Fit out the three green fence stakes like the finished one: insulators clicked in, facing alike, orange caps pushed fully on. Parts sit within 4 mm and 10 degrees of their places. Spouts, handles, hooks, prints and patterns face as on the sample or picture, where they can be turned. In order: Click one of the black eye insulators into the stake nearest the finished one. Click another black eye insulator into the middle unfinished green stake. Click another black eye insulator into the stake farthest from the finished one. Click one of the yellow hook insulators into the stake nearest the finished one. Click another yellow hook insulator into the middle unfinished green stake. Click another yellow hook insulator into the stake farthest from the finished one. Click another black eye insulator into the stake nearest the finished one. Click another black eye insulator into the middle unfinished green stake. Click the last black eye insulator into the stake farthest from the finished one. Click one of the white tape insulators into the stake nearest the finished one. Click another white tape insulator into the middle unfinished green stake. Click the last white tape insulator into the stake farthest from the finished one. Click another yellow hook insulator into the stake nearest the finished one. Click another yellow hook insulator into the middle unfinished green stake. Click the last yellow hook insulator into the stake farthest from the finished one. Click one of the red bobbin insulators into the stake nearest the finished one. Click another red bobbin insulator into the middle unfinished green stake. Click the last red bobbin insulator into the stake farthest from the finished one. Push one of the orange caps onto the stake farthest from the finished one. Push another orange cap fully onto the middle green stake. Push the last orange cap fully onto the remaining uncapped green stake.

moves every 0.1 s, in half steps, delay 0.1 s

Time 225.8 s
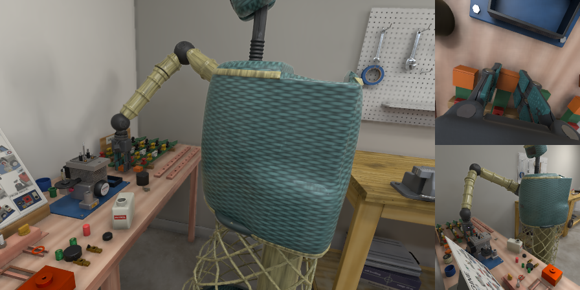C517 R388623529500600501402500522035e457477574

R502498512
R503498516
R505498521
R505498526
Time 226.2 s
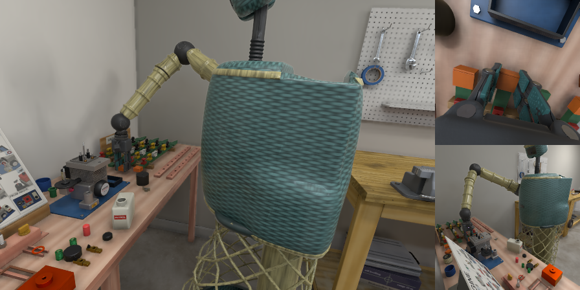C517 R388623529500600500402500521035e457478575

R506498530
R506500532
R507500533
R508500535
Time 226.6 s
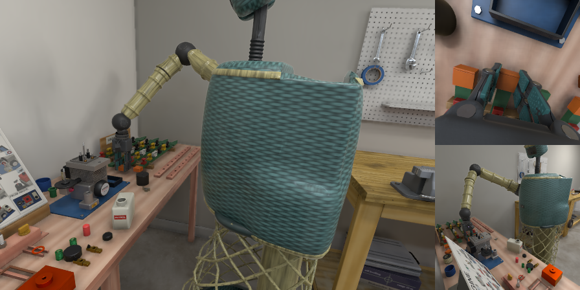C517 R388622529499600497402500520035e459479578

hold
R507500533
hold
R507500533
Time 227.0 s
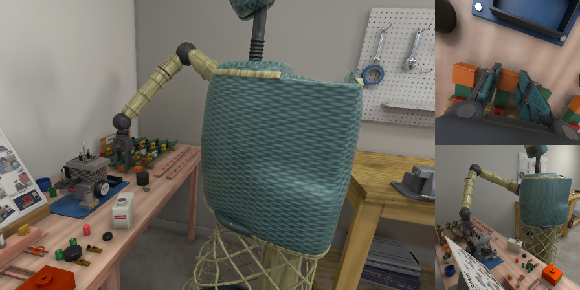C517 R388623531499600497402500520035e459479578

hold
hold
R506498532
R507498533
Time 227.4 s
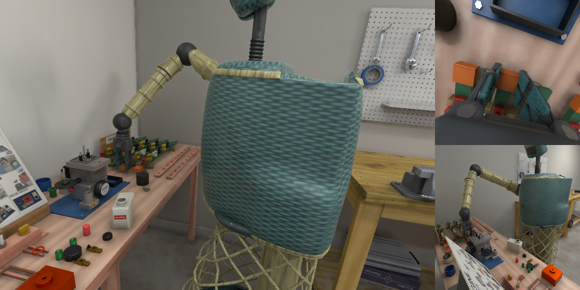C517 R388623531499600497402500521035e460479579

hold
R507498533
hold
hold
hold
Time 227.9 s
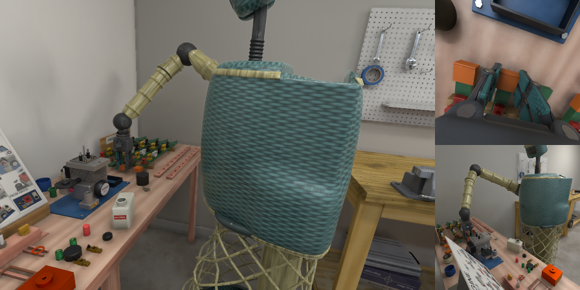C517 R388623532499600497402500521035e460479579

R508498535
R509498539
R510498541
R510498541
R508498537
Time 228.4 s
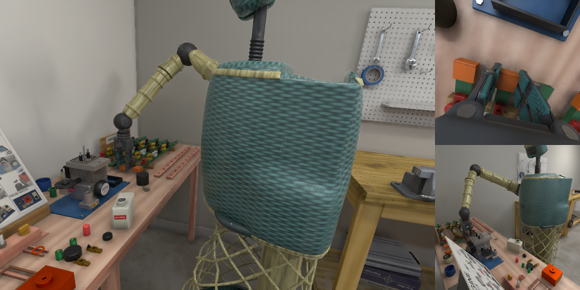C517 R389623533499600497402500520035e460479580

R507498533
R506498525
R503498516
R503498508
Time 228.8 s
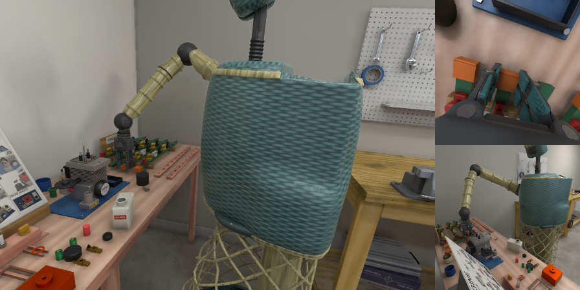C517 R389623533499600498402500521035e460479579

R501498502
R503498501
R500498500
hold
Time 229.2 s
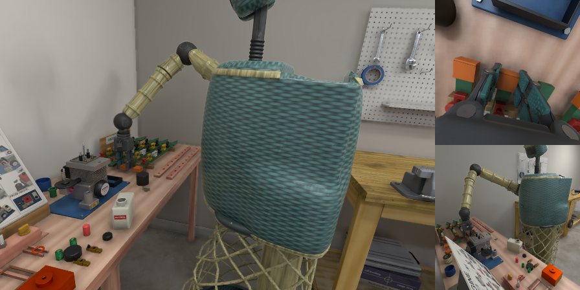C517 R389623533500600499402500521035e459478578

R499498498
R499498498500500500511
hold
R502500499
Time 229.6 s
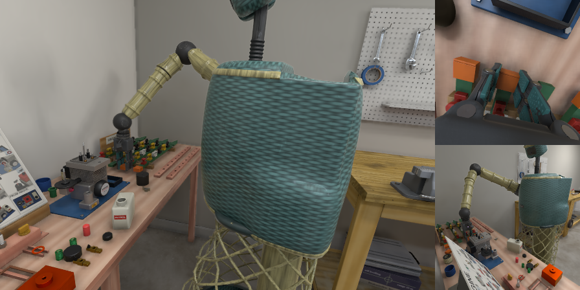C517 R389623533500600500402500521038e459477577

hold
R501496502
R500476500
R497452499e519480506
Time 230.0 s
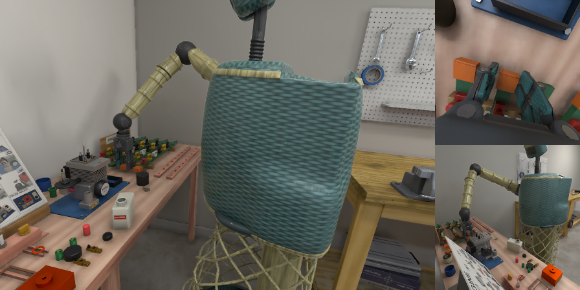C517 R389622533500600500402500521046e459477577

R477436495502494499500e516482505
R451436491502488499500
R422458486499478498500
R401482483499468498500
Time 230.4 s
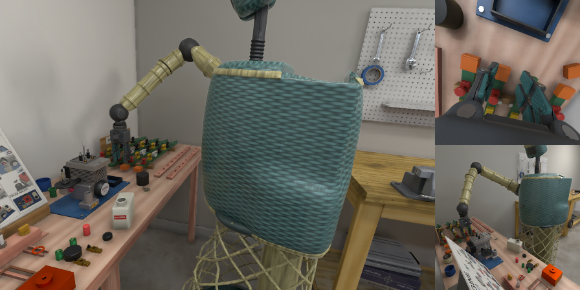C517 R383610532500600501401500517046e462473577

R393498483502464499500
R393500483503464501500e445556470
R393502483503464501500e445562468
R398508486500466500500
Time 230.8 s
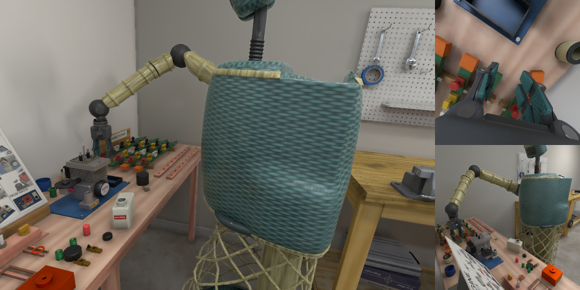C517 R364608529501600501400501495046e451483571

R416522488500478500500
R440536491501490502500
R468542494
R491540499
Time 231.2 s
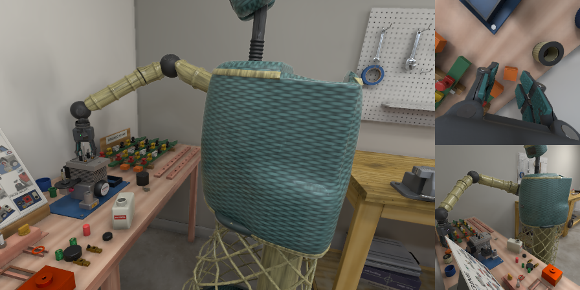C517 R343612527502600501403502475046e440496564

R501528502
R501514502
R500506500
hold
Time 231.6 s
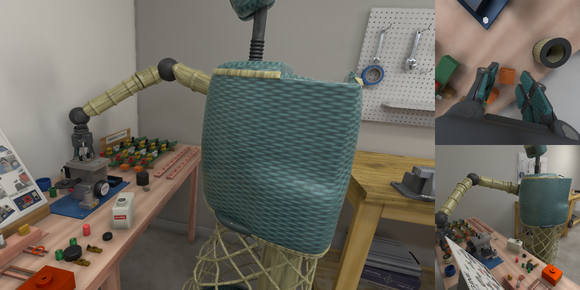C517 R342618527501600502403501474046e438500563

hold
hold
R500516500e499514504
R500532500498500501500
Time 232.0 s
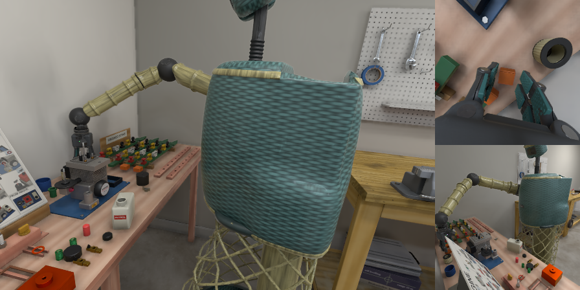C517 R342619527500600502403501475046e438500562

R501540502
R501534502
R499520498
R499510498
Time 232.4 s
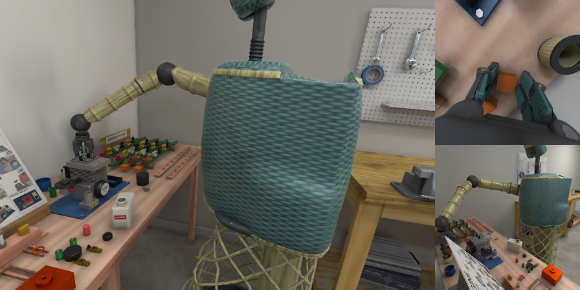C517 R342627527500600501403501475046e437505563

hold
hold
R500500500
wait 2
R502500499500500500474
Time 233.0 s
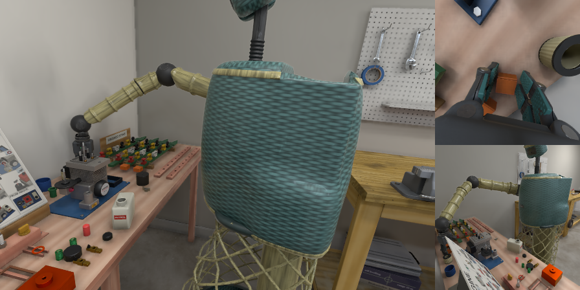C517 R342627527500600501403501475046e437506563

hold
hold
hold
hold
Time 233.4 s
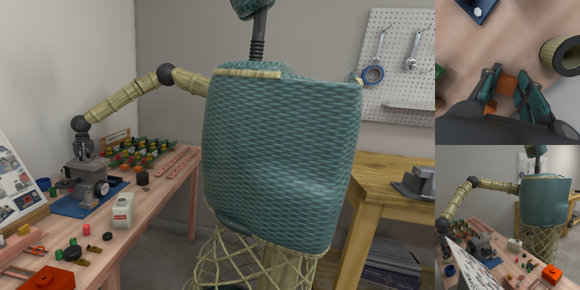C517 R342628527500600501403501475035e437506563

hold
R500486500
R499464498
R504436499e513464508
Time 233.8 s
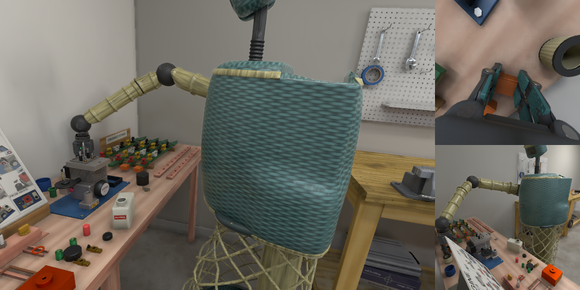C517 R342627527500600501403501475035e437505563

R512414498e524448515
R525420498498508501500e529444518
R535450499496524499500e529452518
R544480498494534500500e529464522
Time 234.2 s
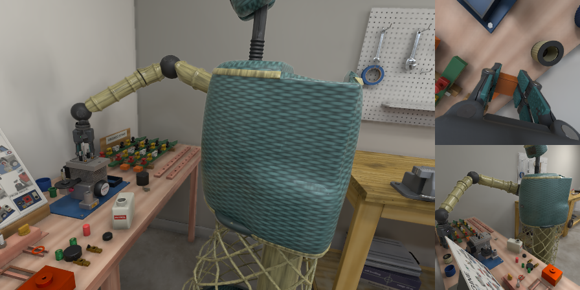C517 R345611526499600500403500477035e442494565

R546492497494538500500e526468521
R549496496493538498500e526472521
R549498496493536498500e527472518
R552506497493532498500e525478519
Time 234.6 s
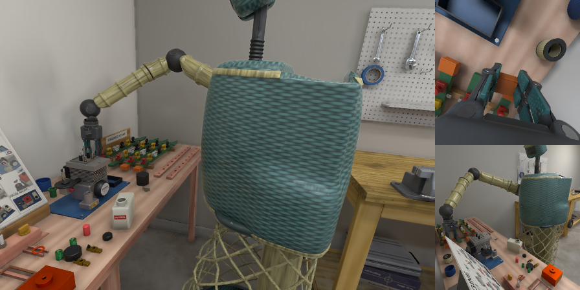C517 R354608526499600496400499504035e448487570

R556512498496528499500e525478519
R548528499497520499500
R528550497
R510556499
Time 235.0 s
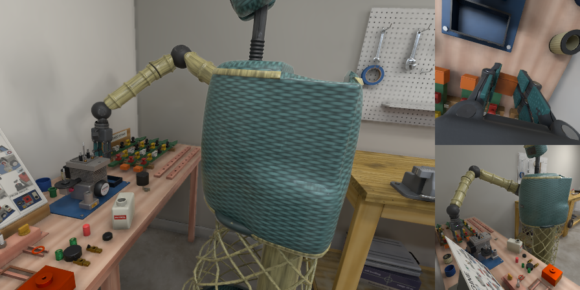C517 R366611525498600493403500524035e453482573

R502548499500500500500
R503528501
R504512505
R502504506
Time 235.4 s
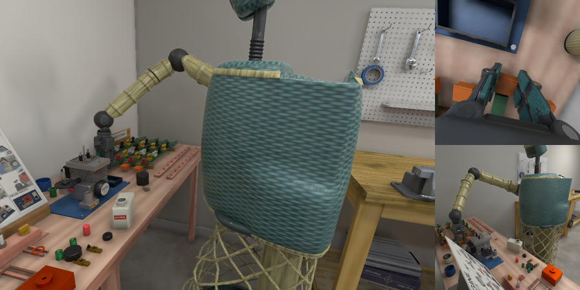C517 R367621525499600492403500525035e450487573

R499502504
hold
R501498502
hold
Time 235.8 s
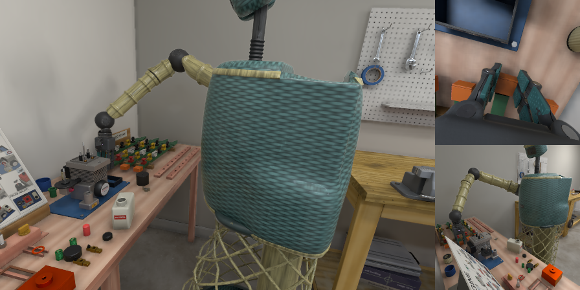C517 R367622526498600493403500525035e450487573

hold
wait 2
R501498502
R502498506
R503500508
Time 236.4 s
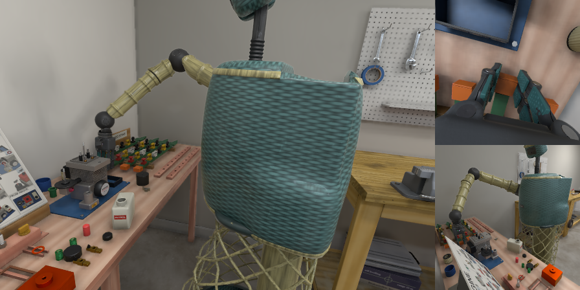C517 R367622527498600493403500525035e451487573

R504504505
R507506502
R506506506508496497500
R505504509515492495500
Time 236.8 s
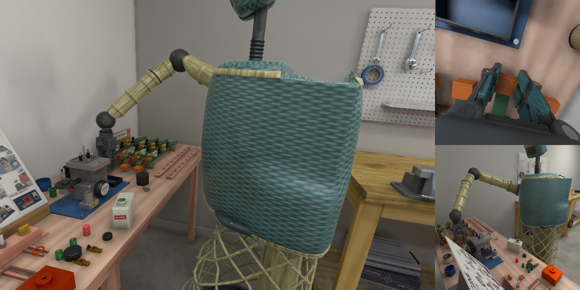C517 R368622528498600493403500525035e451487574

R504502513513496496500e489492480
R503500516
R505500520
R505500521
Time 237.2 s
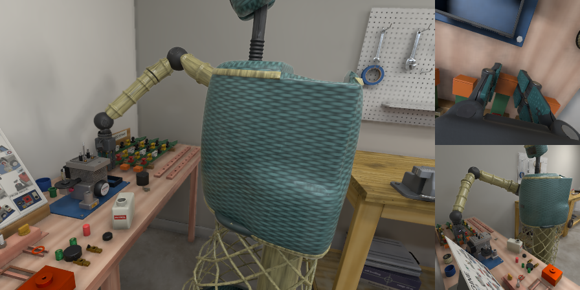C517 R368622528500600499402501521035e449486571

R505500520
R505500520
hold
hold
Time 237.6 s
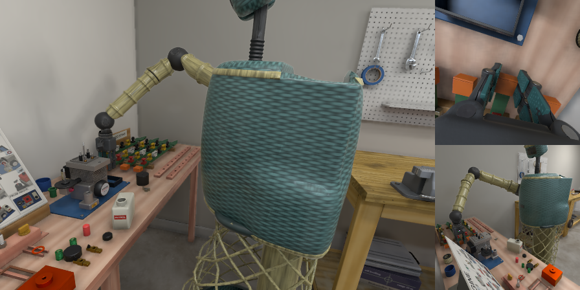C517 R369622529500600498402500521035e450486572

R506500525
R506500532
R508500535
R508500537
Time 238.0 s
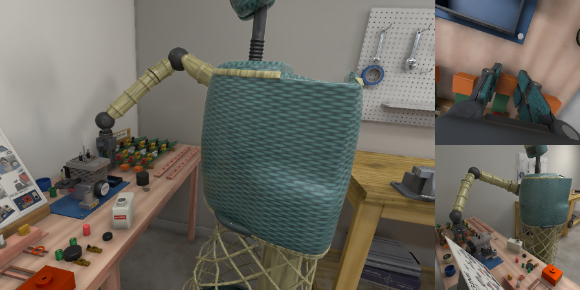C517 R369622529500600498402500521035e450486573

R508500537
R509500539
R509500539
R509500539
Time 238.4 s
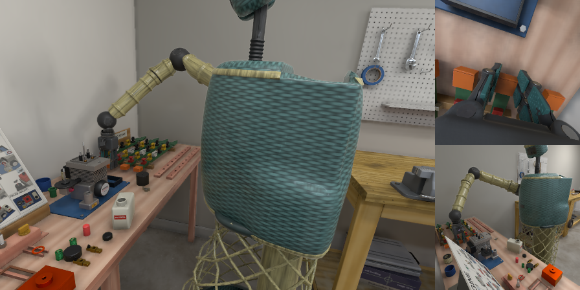C517 R369622533500600498402500521035e452486574

hold
hold
R505500520
R502500512
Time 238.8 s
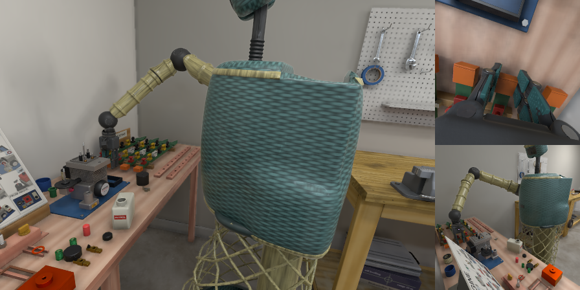C517 R370622535500600498402500521035e453486575

R502500506
R501500502
R501500502
R501500502
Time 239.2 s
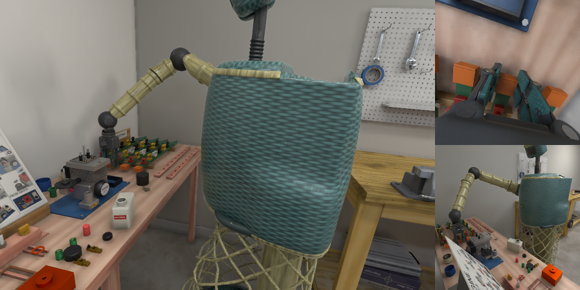C517 R370622535500600499402500521035e452486574

R500500500502500499500
hold
R500500500502500499516
hold
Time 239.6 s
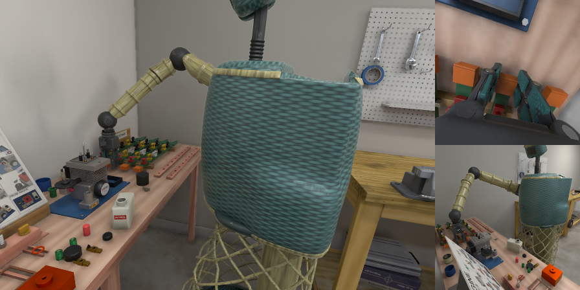C517 R370622535500600500402500521035e451485573

hold
hold
R503496501
R503476501e511490507
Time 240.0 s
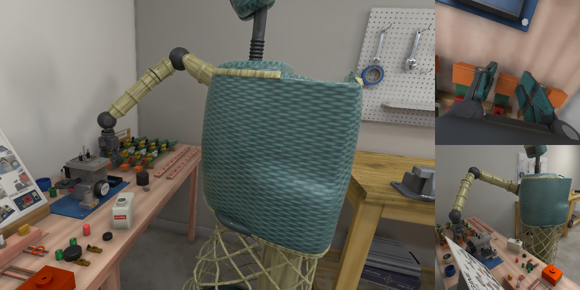C517 R370623535501600500402501521051e451485573

R503452501e520476510
R509426501e532454508
R520406502500500500513e544440511
R533402504e554436516
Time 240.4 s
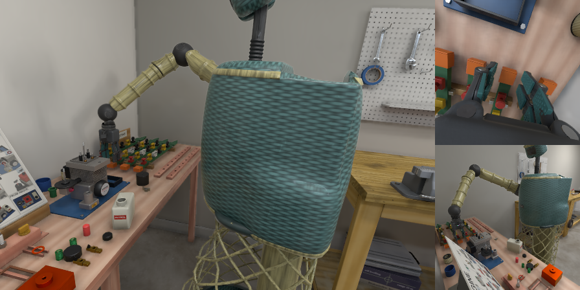C517 R371610535500600500402500521051e455480574

R544406506502500499526e561438517
R555418507
R559428507500500500511
R556444509
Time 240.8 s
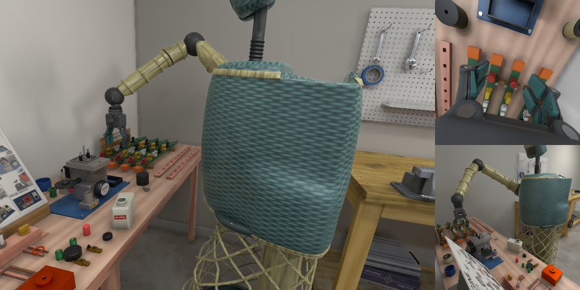C517 R381591536500600501402499521082e468466578

R547460507499500498503
R533474504
R520484502
R509492501
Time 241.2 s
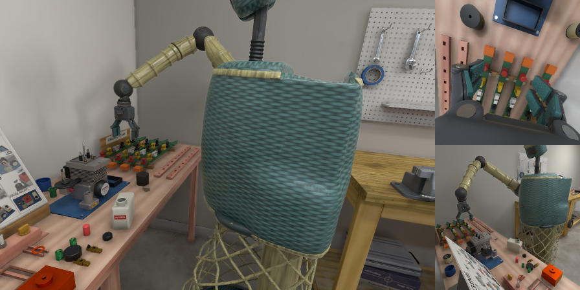C517 R390583537500600501402499521090e479458581

hold
hold
hold
hold
